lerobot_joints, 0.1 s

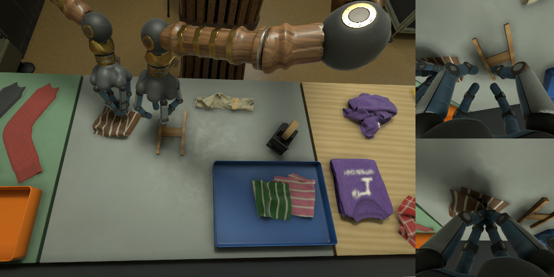R joints 97 82 -141 138 16 -52 21, 412 -386 52, 45 3 -89, 58 75 32, 0, tips 0 -10 180, 11 2 182, 0 9 183, -9 0 183. L joints -5 83 -113 107 59 -72 52, 451 -234 105, 24 -10 -97, -33 93 -18, 46, tips 0 33 179, 33 0 179, 0 -33 179, -33 0 179. Torso joints 423. Base. Camera 824 -112 800, -37 7 -93, 1 100 7
{"right_j1.pos": 96.7, "right_j2.pos": 81.6, "right_j3.pos": -141.3, "right_j4.pos": 137.8, "right_j5.pos": 15.7, "right_j6.pos": -51.6, "right_j7.pos": 21.5, "right_grip.pos": 0, "right_thumb_x.pos": 0.0, "right_thumb_y.pos": -9.5, "right_thumb_z.pos": 180.1, "right_index_x.pos": 11.2, "right_index_y.pos": 1.6, "right_index_z.pos": 182.4, "right_middle_x.pos": 0.2, "right_middle_y.pos": 9.0, "right_middle_z.pos": 183.2, "right_ring_x.pos": -8.9, "right_ring_y.pos": -0.3, "right_ring_z.pos": 183.1, "left_j1.pos": -5.4, "left_j2.pos": 82.7, "left_j3.pos": -113.1, "left_j4.pos": 106.9, "left_j5.pos": 59.5, "left_j6.pos": -71.7, "left_j7.pos": 52.1, "left_grip.pos": 24, "left_thumb_x.pos": 0.0, "left_thumb_y.pos": 33.2, "left_thumb_z.pos": 178.7, "left_index_x.pos": 33.0, "left_index_y.pos": -0.1, "left_index_z.pos": 179.1, "left_middle_x.pos": 0.3, "left_middle_y.pos": -32.6, "left_middle_z.pos": 178.9, "left_ring_x.pos": -33.0, "left_ring_y.pos": -0.3, "left_ring_z.pos": 178.7, "t1.pos": 423.3, "forward.pos": 0.0, "left.pos": 0.0, "turn_left.pos": 0.0}

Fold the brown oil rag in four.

{"right_j1.pos": 92.9, "right_j2.pos": 87.7, "right_j3.pos": -140.3, "right_j4.pos": 136.7, "right_j5.pos": 21.2, "right_j6.pos": -44.4, "right_j7.pos": 17.4, "right_grip.pos": 0, "right_thumb_x.pos": 0.0, "right_thumb_y.pos": 18.0, "right_thumb_z.pos": 161.7, "right_index_x.pos": -30.2, "right_index_y.pos": 0.1, "right_index_z.pos": 150.9, "right_middle_x.pos": 0.2, "right_middle_y.pos": -34.6, "right_middle_z.pos": 152.2, "right_ring_x.pos": 34.5, "right_ring_y.pos": 0.1, "right_ring_z.pos": 152.0, "left_j1.pos": -5.3, "left_j2.pos": 82.7, "left_j3.pos": -113.1, "left_j4.pos": 106.9, "left_j5.pos": 59.5, "left_j6.pos": -71.7, "left_j7.pos": 52.1, "left_grip.pos": 24, "left_thumb_x.pos": 0.0, "left_thumb_y.pos": 33.1, "left_thumb_z.pos": 178.7, "left_index_x.pos": 33.3, "left_index_y.pos": -0.3, "left_index_z.pos": 179.2, "left_middle_x.pos": 0.4, "left_middle_y.pos": -32.7, "left_middle_z.pos": 178.9, "left_ring_x.pos": -32.3, "left_ring_y.pos": -0.4, "left_ring_z.pos": 179.5, "t1.pos": 423.3, "forward.pos": -0.1, "left.pos": -0.2, "turn_left.pos": 0.0}
